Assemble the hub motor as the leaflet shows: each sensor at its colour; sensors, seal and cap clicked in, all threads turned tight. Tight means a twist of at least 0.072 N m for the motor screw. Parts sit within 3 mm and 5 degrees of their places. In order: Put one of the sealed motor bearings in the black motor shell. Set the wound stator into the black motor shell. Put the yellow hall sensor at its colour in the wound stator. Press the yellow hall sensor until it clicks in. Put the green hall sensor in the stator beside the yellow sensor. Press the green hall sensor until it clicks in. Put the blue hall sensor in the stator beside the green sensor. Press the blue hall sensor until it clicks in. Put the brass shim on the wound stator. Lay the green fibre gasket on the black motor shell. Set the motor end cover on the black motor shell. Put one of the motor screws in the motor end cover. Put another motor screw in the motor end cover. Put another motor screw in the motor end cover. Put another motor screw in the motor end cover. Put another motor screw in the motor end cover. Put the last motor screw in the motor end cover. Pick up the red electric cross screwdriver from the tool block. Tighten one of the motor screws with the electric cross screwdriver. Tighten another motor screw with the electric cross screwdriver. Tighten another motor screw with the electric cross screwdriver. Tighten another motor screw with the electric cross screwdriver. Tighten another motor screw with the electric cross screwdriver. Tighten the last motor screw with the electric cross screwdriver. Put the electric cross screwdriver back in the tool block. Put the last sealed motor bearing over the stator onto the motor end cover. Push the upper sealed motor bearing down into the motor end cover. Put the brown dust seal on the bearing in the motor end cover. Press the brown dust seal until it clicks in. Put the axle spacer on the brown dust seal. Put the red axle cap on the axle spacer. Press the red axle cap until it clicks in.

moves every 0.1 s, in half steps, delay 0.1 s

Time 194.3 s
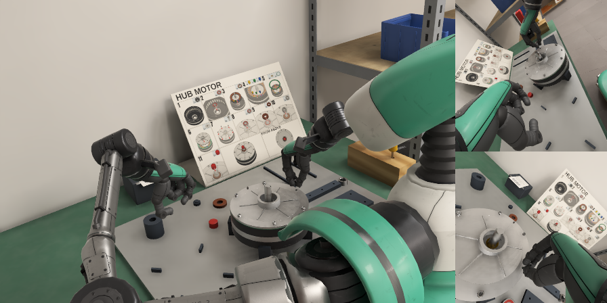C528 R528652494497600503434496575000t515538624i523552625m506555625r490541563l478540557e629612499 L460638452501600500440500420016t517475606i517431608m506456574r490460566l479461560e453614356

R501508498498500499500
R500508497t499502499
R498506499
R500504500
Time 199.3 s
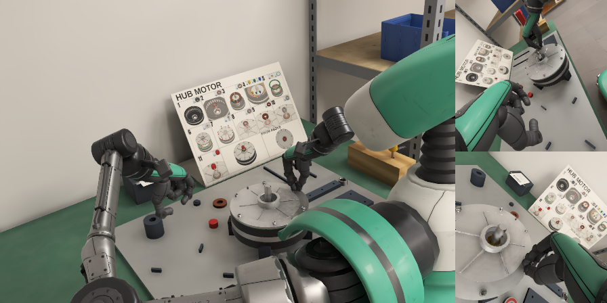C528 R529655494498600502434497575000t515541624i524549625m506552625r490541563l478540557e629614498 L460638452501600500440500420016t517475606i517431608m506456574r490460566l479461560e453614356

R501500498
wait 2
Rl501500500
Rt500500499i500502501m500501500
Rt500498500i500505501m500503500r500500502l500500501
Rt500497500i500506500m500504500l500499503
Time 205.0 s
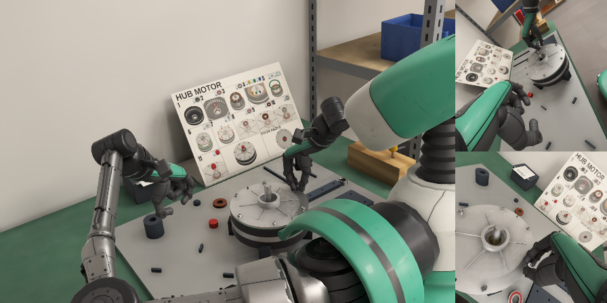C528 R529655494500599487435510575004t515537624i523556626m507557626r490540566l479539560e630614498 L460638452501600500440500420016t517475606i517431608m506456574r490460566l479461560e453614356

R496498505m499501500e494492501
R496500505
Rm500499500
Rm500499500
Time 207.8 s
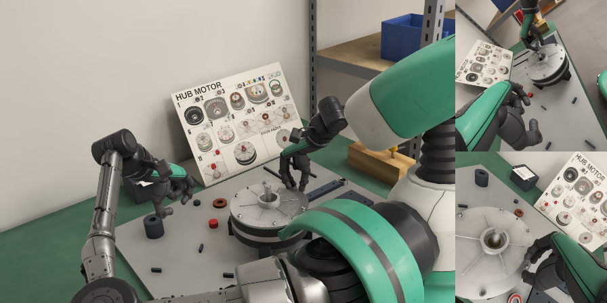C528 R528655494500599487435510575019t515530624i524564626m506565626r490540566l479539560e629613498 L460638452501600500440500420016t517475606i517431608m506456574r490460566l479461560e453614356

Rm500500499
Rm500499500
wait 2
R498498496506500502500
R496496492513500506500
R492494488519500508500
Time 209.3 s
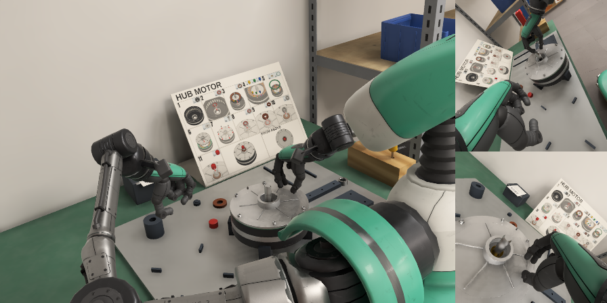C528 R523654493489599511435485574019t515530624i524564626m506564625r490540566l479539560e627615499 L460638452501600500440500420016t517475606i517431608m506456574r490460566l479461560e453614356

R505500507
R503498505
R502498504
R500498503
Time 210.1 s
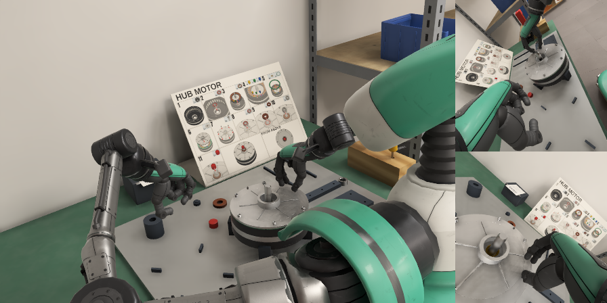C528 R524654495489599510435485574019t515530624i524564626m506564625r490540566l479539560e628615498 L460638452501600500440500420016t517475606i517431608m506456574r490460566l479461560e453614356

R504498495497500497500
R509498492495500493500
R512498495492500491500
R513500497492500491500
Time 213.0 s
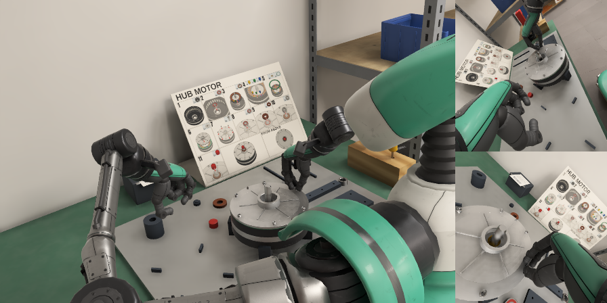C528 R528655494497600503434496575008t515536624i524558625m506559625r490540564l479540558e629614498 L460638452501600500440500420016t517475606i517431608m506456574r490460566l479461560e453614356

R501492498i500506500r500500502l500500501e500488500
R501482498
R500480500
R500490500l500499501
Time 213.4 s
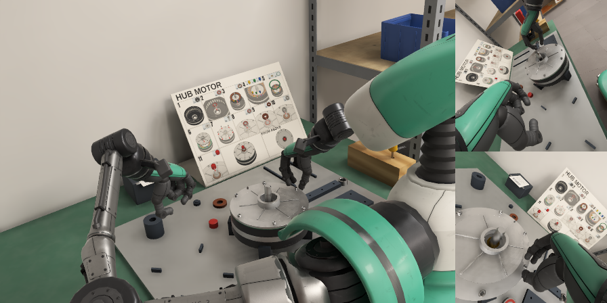C528 R528652494497600503434496575018t515530624i524564625m506564625r490540566l478540559e629612499 L460638452501600500440500420016t517475606i517431608m506456574r490460566l479461560e453614356

hold
hold
Rt500499501i500502501
Rt499490503i500512503m500507502r500499505l501500501
Rt499475502i499523502m500521503r499501525l502497513
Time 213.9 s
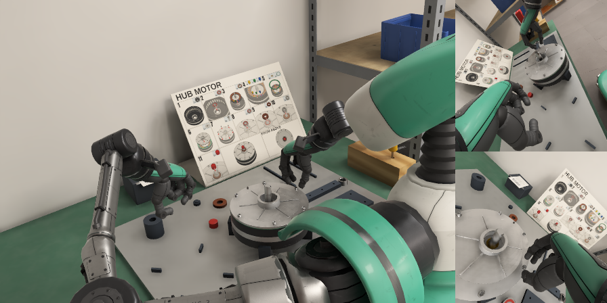C528 R528652494497600503434496575024t515527625i524568627m506565626r490540568l478539560e629612499 L460638452501600500440500420016t517475606i517431608m506456574r490460566l479461560e453614356

Rt500465499i498534499m499529502r497527550l499509538
Rt501468496i497527497m498529499r497556549l495542546
Ri498518496m498522497r499557528l491561529
Rm499514498r500537505l494551506
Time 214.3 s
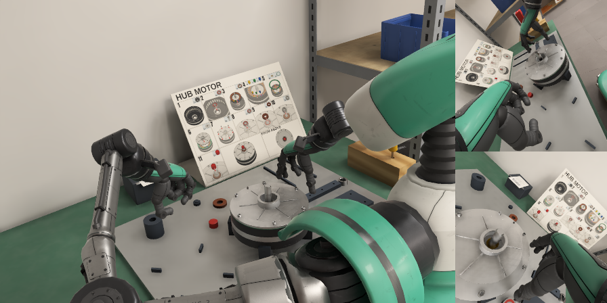C528 R528652494497600503434496575096t515489623i521602625m504602626r487593624l473586609e629612499 L460638452501600500440500420016t517475606i517431608m506456574r490460566l479461560e453614356

Rr500519498l499527494
Rr500510498l500512495
Rr500506499
hold
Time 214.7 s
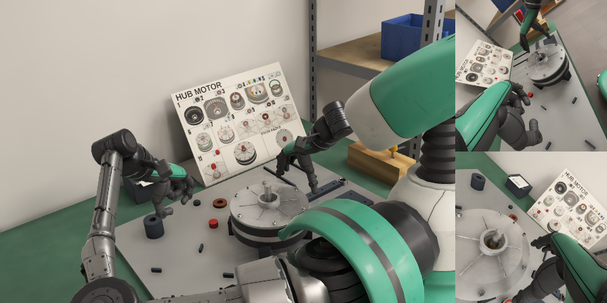C528 R528652494497600503434496575096t515488623i521603625m504606626r488607622l472604602e629612499 L460638452501600500440500420016t517475606i517431608m506456574r490460566l479461560e453614356

hold
R514496514t500508501i500499500m500498499r500497500l500499501
R530494530t500514501i500494500m500492499r500492500l500495503
R549484551498502499500t500517501i500490500m500489500r500488500l501492504
R563474565498504499500t500513500m500487500r500488500l501490504
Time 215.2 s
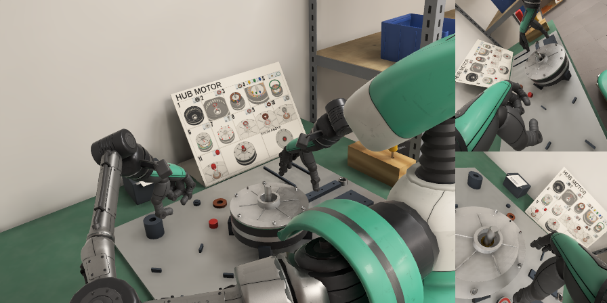C528 R532651498497600503434496575086t515498624i521597626m504601625r488601622l472601604e636612497 L460638452501600500440501420016t517475606i517431608m506456574r490460566l479461560e453614356

R573462575500504500500t500507500i500491499m500487500r500488500l501491504
R576454578498504499500t500504500i501500500m500499500r500494500l500495502
R576448578500506497500t500505500i500499500m500501500r500495500l500495502
R574446577500506497500t500501500i500496500m500497500l500496501e550480474
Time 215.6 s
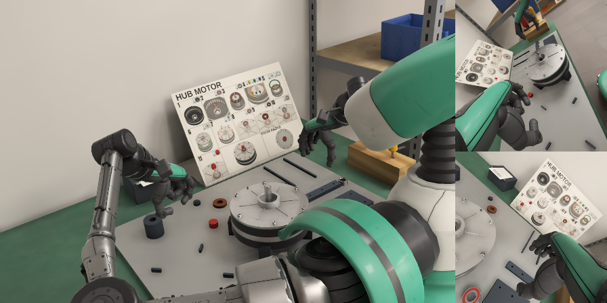C528 R548642514498600501437498577067t515508624i521590626m504590625r488589622l473591609e651609491 L460638452501600500440501420016t517475606i517431608m506456574r490460566l479461560e453614356

R574444577498506499500t500503500i500497500m500497500
R574442577498506499500
R574444577498506499500t500499500i500498500m500497500
R573446575498506499500i500498500
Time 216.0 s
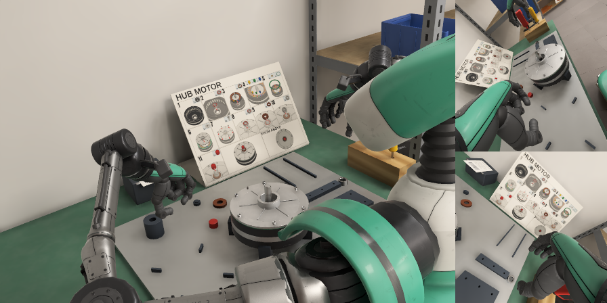C528 R564630531499600501440499580062t515511624i521587626m504588625r488586622l473584610e658606487 L460638452501600500440501420016t517475606i517431608m506456574r490460566l479461560e453614356

R573448578501506498500
R574452577501506498500
R570464573498504499500
R562478564498504499500
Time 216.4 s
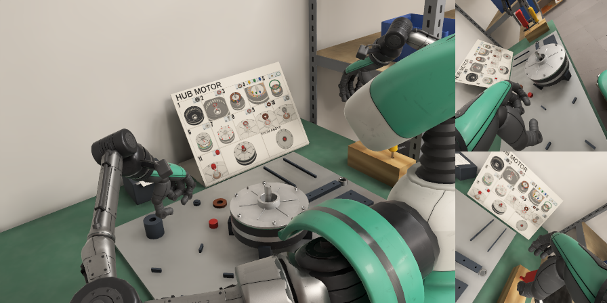C528 R582619549500600500444500583061t515509624i521585626m504585625r488586622l473584610e660605486 L460638452501600500440501420016t517475606i517431608m506456574r490460566l479461560e453614356

R547502549
R533524535
R518532520
R508528506
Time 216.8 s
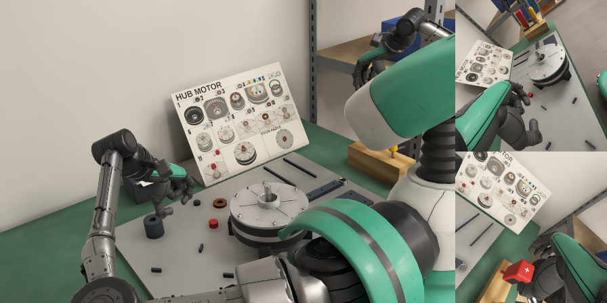C528 R589622558500600499445501583061t515509624i521585626m504585625r488586622l473584610e661606485 L460638452501600500440500420016t517475606i517431608m506456574r490460566l479461560e453614356

R501518498
hold
hold
hold
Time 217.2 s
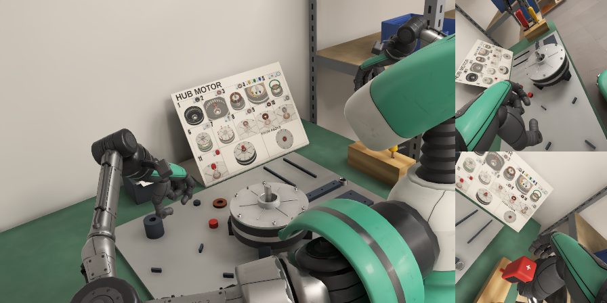C528 R589625558500600500445501583061t515509624i521585626m504585625r488586622l473584610e662607484 L460638452501600500440500420016t517475606i517431608m506456574r490460566l479461560e453614356

R499512502
R499528502502498501500
R499538502
R502540501
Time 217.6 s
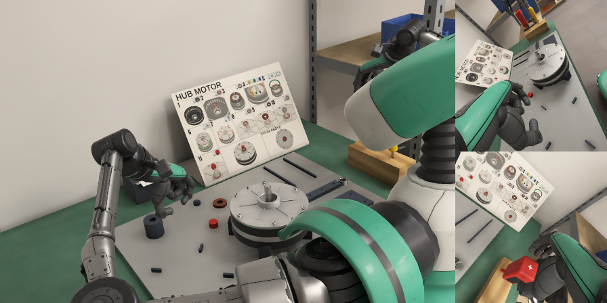C528 R589629558500600500444500583061t515509624i521585626m504585625r488586622l473584610e663608483 L460638452501600500440500420016t517475606i517431608m506456574r490460566l479461560e453614356

R502534501
R500524500
R498512499
hold
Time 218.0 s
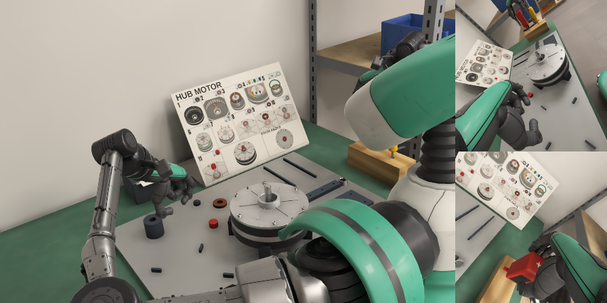C528 R589635558500600500444500583061t515509624i521585626m504585625r488586622l473584610e664609483 L460638452501600500440500420016t517475606i517431608m506456574r490460566l479461560e453614356

hold
hold
Rt500506500i500495500m500495500r500495500l499502499
Rl499502499
Ri500495500m500495500r500495500l499502499
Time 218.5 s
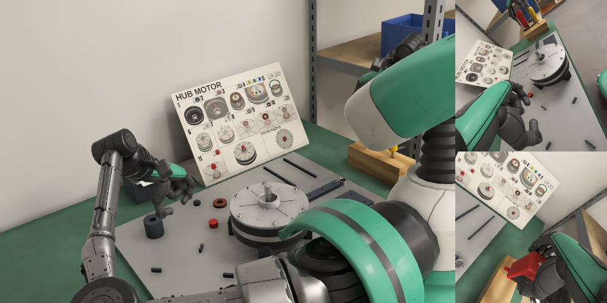C528 R589635558500600500444500583053t515513624i521582626m504581625r488583622l473583611e664609483 L460638452501600500440500420016t517475606i517431608m506456574r490460566l479461560e453614356

Rt500504500i500495500m500495500r500495500l499503498
Rt500504500i500495500m500495500r500495500l499503498
Ri500495500m500495500r500495500l499504498
Rt499504500i500495500m500495500r500495500l499508498
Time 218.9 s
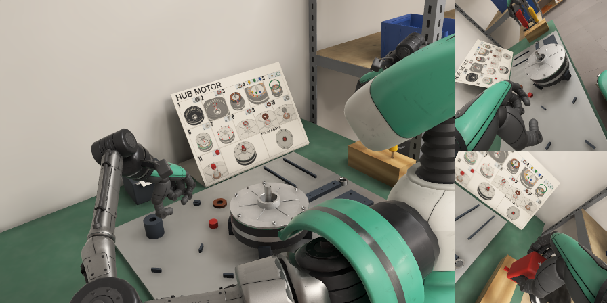C528 R589635558500600500444500583043t516517624i521576626m504576625r488577622l473583611e664609483 L460638452501600500440500420016t517475606i517431608m506456574r490460566l479461560e453614356

Ri500494500m500495500r500495500
Rt500503500i500494500m500498500r500495500
Rt501507499i500496499m500498499r500494500
Rt502525494i499489497m500495498r500496500l500499500
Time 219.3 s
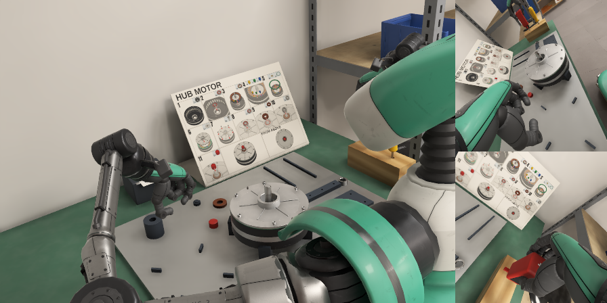C528 R589635558500600500444500583039t515518624i521572626m504573625r488572622l472590609e664609483 L460638452501600500440500420016t517475606i517431608m506456574r490460566l479461560e453614356

Rt504540486i499481494m500490497r500495499
Rt504543483i499478493m500489497r500493498l500498501
Rt504543482i500475492m500487496l500497501
Rt503542483r501493498
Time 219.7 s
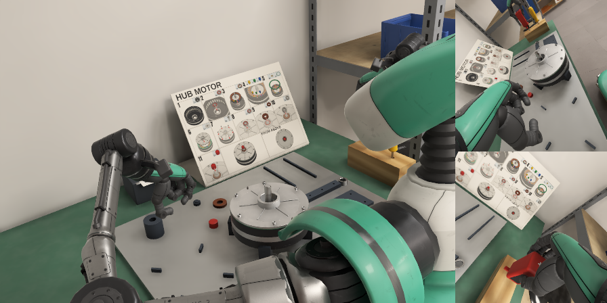C528 R589635558500600500444500583035t517522624i521572625m504572625r487571622l472587610e664609482 L460638452501600500440500420016t517475606i517431608m506456574r490460566l479461560e453614356

Rl500499500
hold
R500488500
R500468500
R500438500t502542482l500499500e490482510
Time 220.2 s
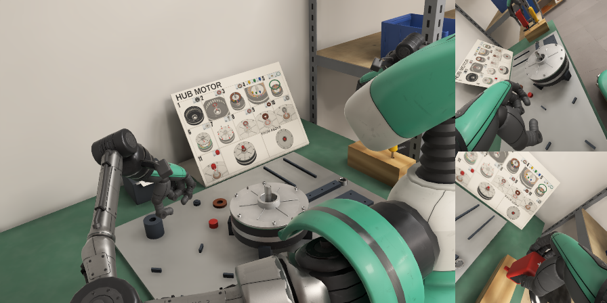C528 R589634558500600500444500583035t517521624i521572625m504572625r488571622l472587610e663608483 L460638452501600500440500420016t517475606i517431608m506456574r490460566l479461560e453614356

R498414499
R497408495
R493426489
R478446477500496500500
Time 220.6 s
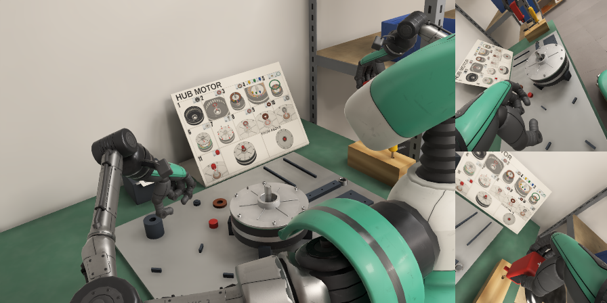C528 R588616557500600500444500583035t517521624i521572625m504572625r488571622l472586610e659604486 L460638452501600500440500420016t517475606i517431608m506456574r490460566l479461560e453614356

R456460453500492500500
R435468431500488500500
R421472417500482500500
R414476409498476499500t501542482l500499500e475488515
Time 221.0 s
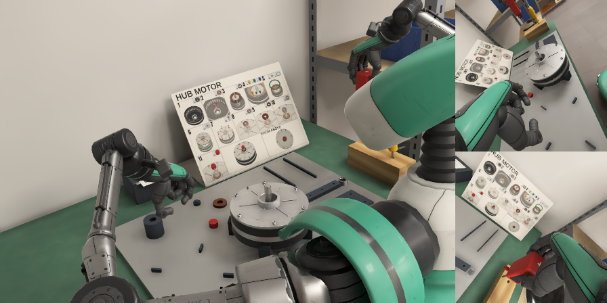C528 R576609544500600500437500577035t517521624i521572625m504572625r488571622l472586610e656603488 L460638452501600500440500420016t517475606i517431608m506456574r490460566l479461560e453614356

R413478408497472500500e472484516
R414480409497472500500e462484518
R414482409497472500500e454488522
R413484408497472500500e452484520
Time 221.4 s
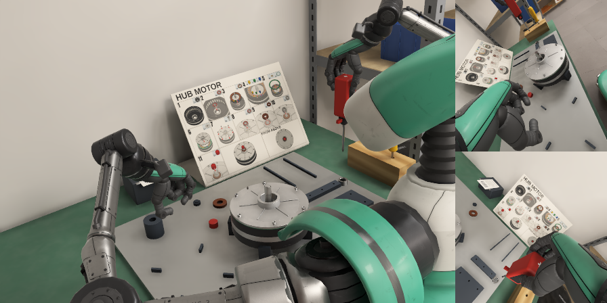C528 R557605525500600499422501563035t516521624i521572625m504572625r488571622l472585610e648600492 L460637452501600500440500420016t517475606i517431608m506456574r490460566l479461560e453614356

R413486408498472499500
R413486411500474500500
R415492412499478502500
R424496419497484500500
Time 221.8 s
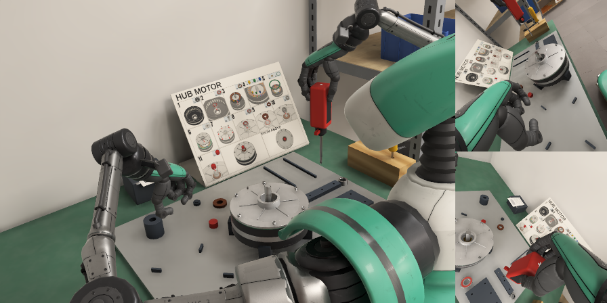C528 R539603505501600498412502547035t516521624i521572625m504572625r488571622l472585610e634596496 L460638452501600500440500420016t517475606i517431608m506456574r490460566l479461560e453614356

R438500431t500542482l500499500e447482508
R454504449500496500500
R471506469
R487506484
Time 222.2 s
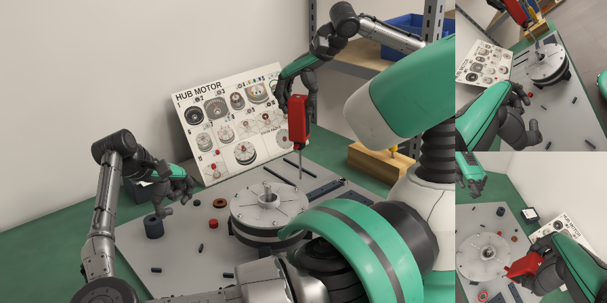C528 R528605494502600498410502543035t515521624i522572625m504572625r487572622l472584610e625594497 L460638452501600500440500420016t517475606i517431608m506456574r490460566l479461560e453614356

R498506496
R500502500
R500500500
hold
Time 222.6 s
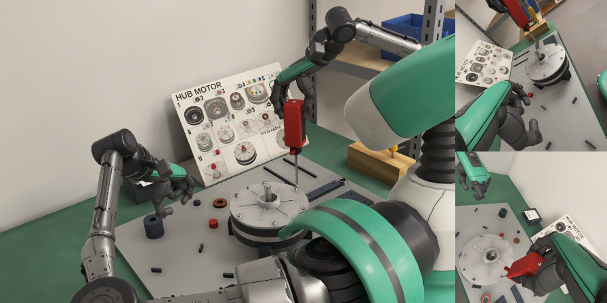C528 R527606493501600498410502543035t515521624i522572625m504572625r487572622l472583610e625594497 L460638452501600500440500420016t517475606i517431608m506456574r490460566l479461560e453614356

hold
hold
R500500500
R500504500
R500506500
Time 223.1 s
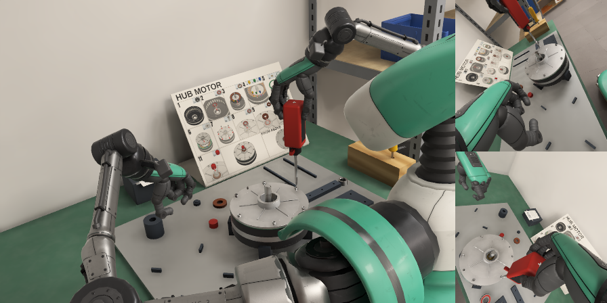C528 R527606493501600498410502543035t515521624i522572625m504572625r487572622l472583610e625594497 L460638452501600500440500420016t517475606i517431608m506456574r490460566l479461560e453614356

R500504500
R500504500
R500506500
hold
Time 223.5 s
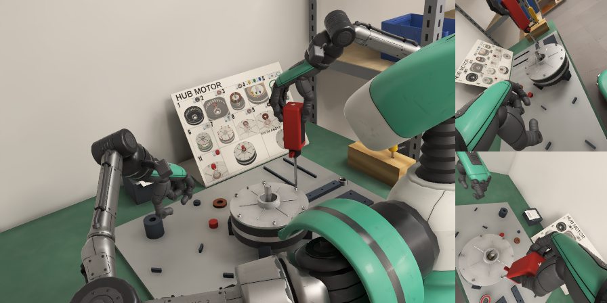C528 R527608493501600498410502543035t515521624i522572625m504572625r487572622l472583610e625595498 L460638452501600500440500420016t517475606i517431608m506456574r490460566l479461560e453614356

hold
hold
R501500498
R501506498500502500500
R501510498
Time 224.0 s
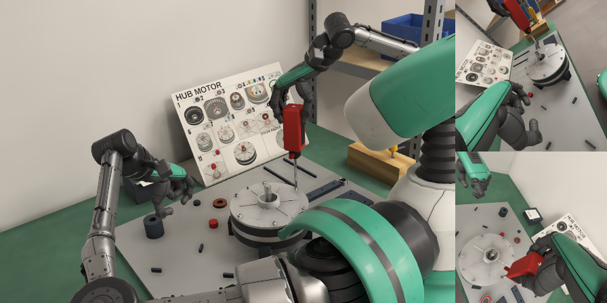C528 R527609493501600498410502543035t515521624i522572625m504572625r487572622l472583610e625595498 L460638452501600500440500420016t517475606i517431608m506456574r490460566l479461560e453614356

R500514500
hold
R502514501
R502514501498502499500
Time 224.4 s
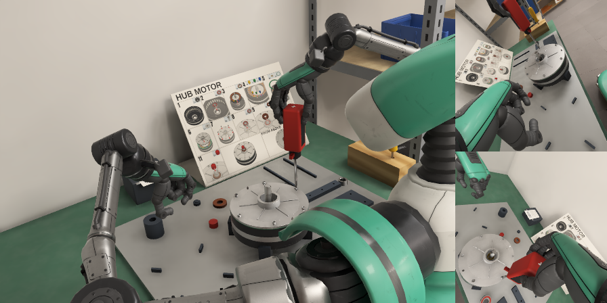C528 R527609493501600498410501544035t514521624i522572625m504572625r487572622l472583610e626596498 L460638452501600500440501420016t517475606i517431608m506456574r490460566l479461560e453614356

hold
hold
hold
R499514502
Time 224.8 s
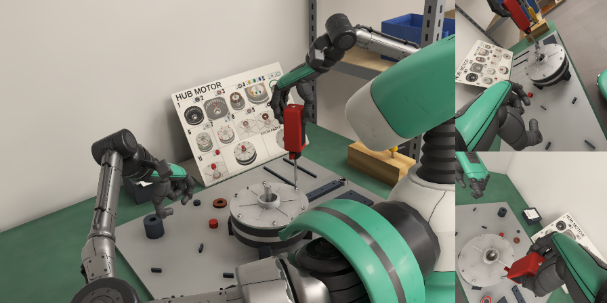C528 R527609493500600498411501545035t514521624i522572625m504572625r487572622l472583610e626596498 L460638452501600500440501420016t517475606i517431608m506456574r490460566l479461560e453614356

hold
R500514500498502499500
Rt503542483m501488497
hold
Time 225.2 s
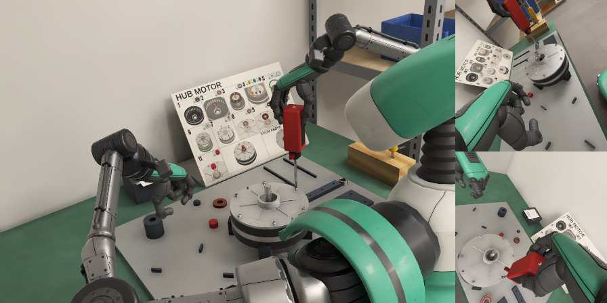C528 R527609493500600498411501546035t514521624i522572625m504572625r487572622l472583610e626596498 L460638452501600500440501420016t517475606i517431608m506456574r490460566l479461560e453614356

hold
R499512502500502497500
R499514502
hold
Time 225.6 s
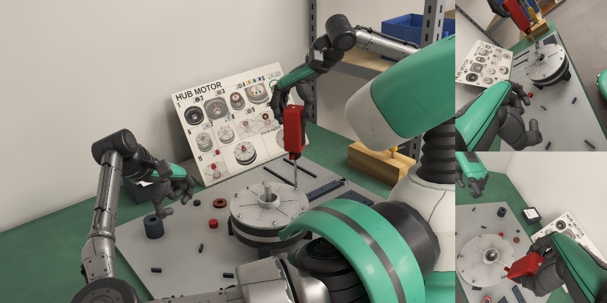C528 R527609493501600498411501546035t514521624i522572625m505572625r487572622l472583610e625596498 L460638452501600500440501420016t517475606i517431608m506456574r490460566l479461560e453614356

hold
hold
R500514500498502499500t504542482
hold
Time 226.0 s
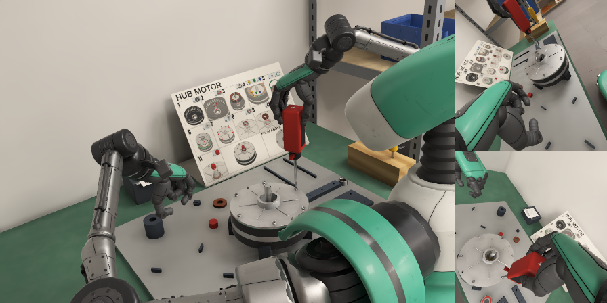C528 R527609493501600498411501546035t514521624i522572625m505572625r487572622l472583610e625596498 L460638452501600500440501420016t517475606i517431608m506456574r490460566l479461560e453614356

hold
hold
hold
R502514501498502499500
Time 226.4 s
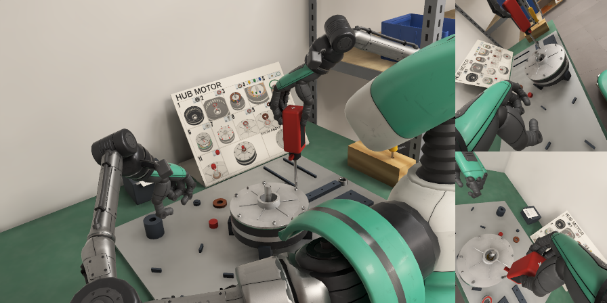C528 R527610493501600498412501547035t515521624i522572625m505572625r488572622l472583610e625596498 L460638452501600500440501420016t517475606i517431608m506456574r490460566l479461560e453614356

hold
hold
hold
hold
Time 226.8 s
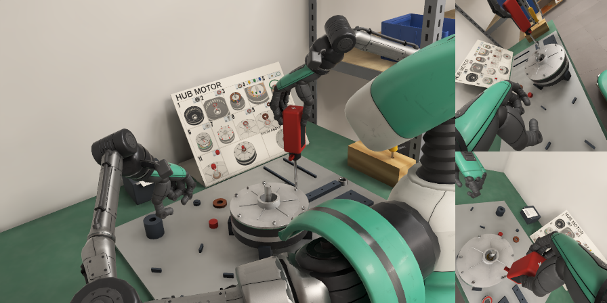C528 R527610493500600498412501548035t515521624i522572625m505572625r488572622l472583610e625596498 L460637452501600500440501420016t517475606i517431608m506456574r490460566l479461560e453614356

R500514500498502499500
hold
hold
hold
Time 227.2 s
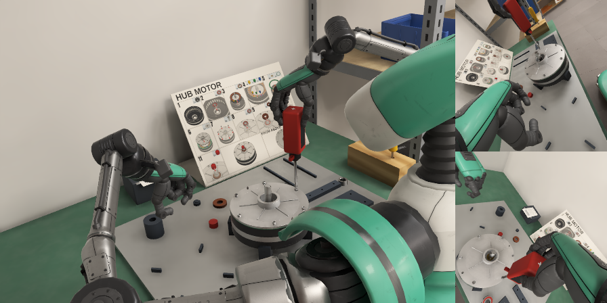C528 R527610493500600498412501548035t514521624i522571625m505572625r488572622l472583610e625596498 L460637452501600500440501420016t517475606i517431608m506456574r490460566l479461560e453614356

R500514503
R500514503498502499500
Rt508543482i498478493r501492498l500499500
hold
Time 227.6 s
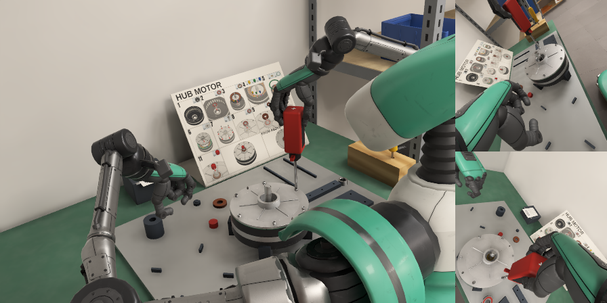C528 R527610493500600498412501548035t508520623i522569625m506572625r488574622l472583610e625596498 L460637452501600500440501420016t517475606i517431608m506456574r490460566l479461560e453614356

R500498503500500500500t515544482i498481494
hold
Rt522545482i498483495m498487496r500490498
hold
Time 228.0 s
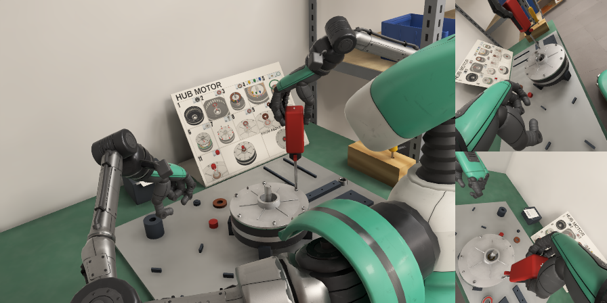C528 R527610493500600498411501546034t503520623i522567625m506573625r488576622l472582610e626596498 L460638452501600500440500420016t517475606i517431608m506456574r490460566l479461560e453614356

Rt524545481
R500500503500502500500
R500500503500490500500t526546481i498483494m498486496
R502500501500478500500
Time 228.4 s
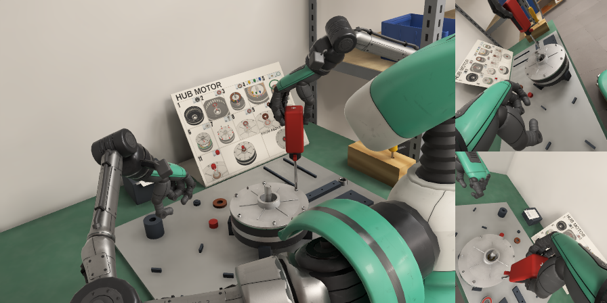C528 R527610493500600498408501539035t507520623i522568625m505573625r488575622l472582610e626597498 L460637452501600500440500420016t517475606i517431608m506456574r490460566l479461560e453614356

R502500501501474498500
R500500500501474498500
R498500499500474500500t520545480i498479493
R500500497500474500500
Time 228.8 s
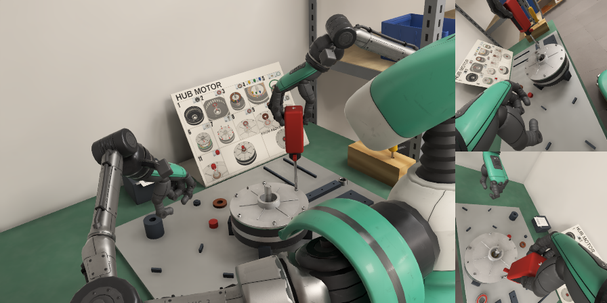C528 R527610493501600498401501517036t516521624i521571625m504572625r487572621l472582610e626599498 L460638452501600500440500420016t517475606i517431608m506456574r490460566l479461560e453614356

R501498498500472500500
R501498498500472500500t513544480i499476492r500493498
R501498498500472500500
R501498498500472500500t507542481m500488496
